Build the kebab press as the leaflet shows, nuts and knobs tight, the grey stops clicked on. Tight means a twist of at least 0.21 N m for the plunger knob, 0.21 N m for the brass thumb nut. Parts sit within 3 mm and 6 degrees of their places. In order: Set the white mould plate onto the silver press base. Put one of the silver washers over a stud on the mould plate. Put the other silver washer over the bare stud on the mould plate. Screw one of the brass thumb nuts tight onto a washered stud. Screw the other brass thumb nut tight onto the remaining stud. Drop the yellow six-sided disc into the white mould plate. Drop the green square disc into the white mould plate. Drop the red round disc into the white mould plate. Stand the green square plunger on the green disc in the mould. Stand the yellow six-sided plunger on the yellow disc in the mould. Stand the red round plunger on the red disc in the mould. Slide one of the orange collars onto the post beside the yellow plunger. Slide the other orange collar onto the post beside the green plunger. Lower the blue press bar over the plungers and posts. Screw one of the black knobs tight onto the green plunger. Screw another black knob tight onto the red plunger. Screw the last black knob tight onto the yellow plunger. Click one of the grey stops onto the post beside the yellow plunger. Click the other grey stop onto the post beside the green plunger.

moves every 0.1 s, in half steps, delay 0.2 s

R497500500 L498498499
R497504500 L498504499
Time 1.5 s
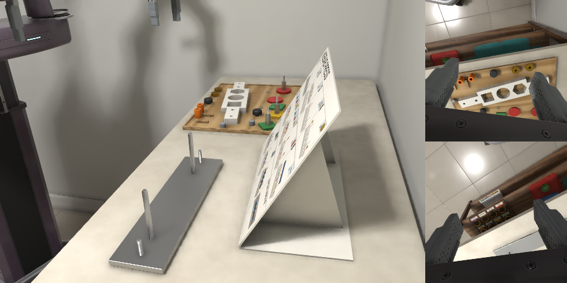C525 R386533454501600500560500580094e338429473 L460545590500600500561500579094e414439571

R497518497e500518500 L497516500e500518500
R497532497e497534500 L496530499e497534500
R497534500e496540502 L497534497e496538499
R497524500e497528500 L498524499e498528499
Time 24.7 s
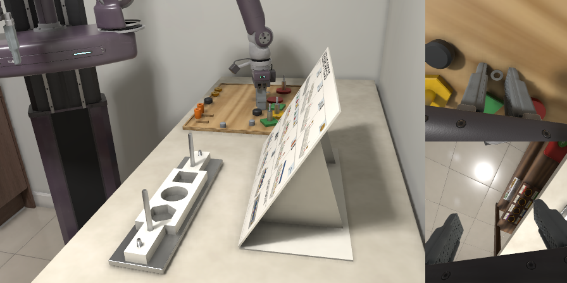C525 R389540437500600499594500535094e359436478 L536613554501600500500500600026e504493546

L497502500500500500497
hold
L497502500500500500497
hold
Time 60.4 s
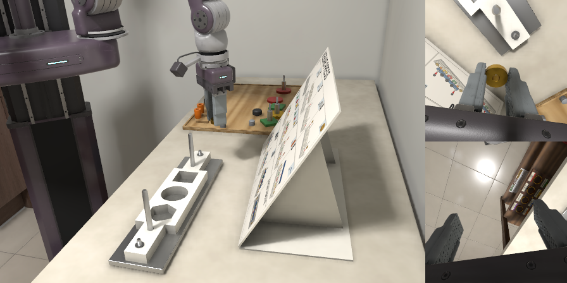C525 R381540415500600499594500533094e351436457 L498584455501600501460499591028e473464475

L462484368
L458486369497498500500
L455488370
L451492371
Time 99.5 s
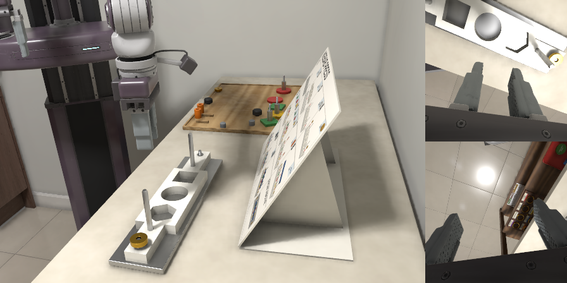C525 R386540458500600500597500526094e360436502 L467575416500600501494501400035e455481474

B466522490
B476516493
B487509496
hold
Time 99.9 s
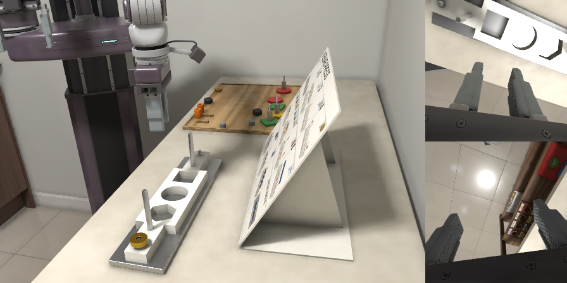C525 R391540479500600499597500523094e365436524 L470575435500600500490500400035e459482492

L497502495
hold
hold
hold
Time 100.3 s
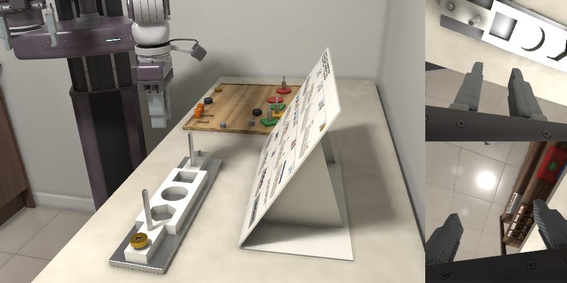C525 R391540482500600499598500522094e366436528 L470575437500600501490500401035e460481495

hold
hold
hold
hold
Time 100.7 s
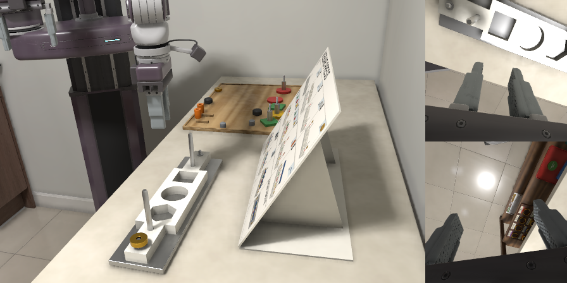C525 R391540483500600499598500522094e366436528 L470575437500600500490500401035e460481495

L506498511500496500500
L514498523500490500500
L527498539500480500500
L537498554500470500500
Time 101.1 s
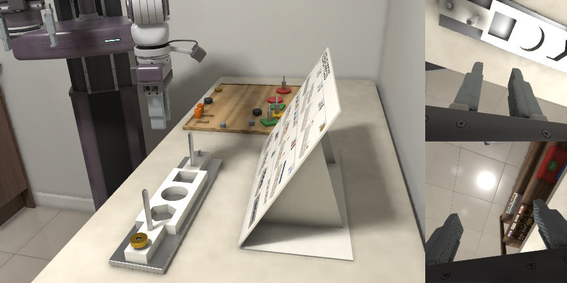C525 R391540482500600500598500522094e366436528 L470575437500600501491501400035e461481496

L550500576500456500500
L556504594500444500500
L558506610500434500500
L559508618501428498500
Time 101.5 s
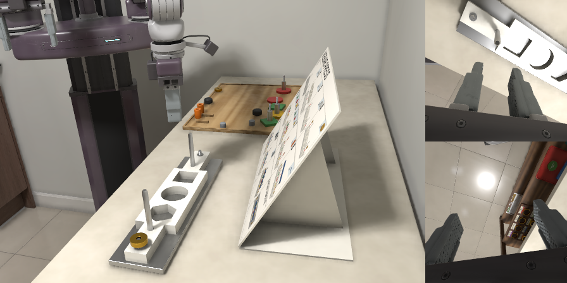C525 R391540482500600500598500522094e366436528 L478576448499600500512500401035e465474501

L556510624501424498500
L549512623501422498500
L541512616503420500500
L535512608503420500500
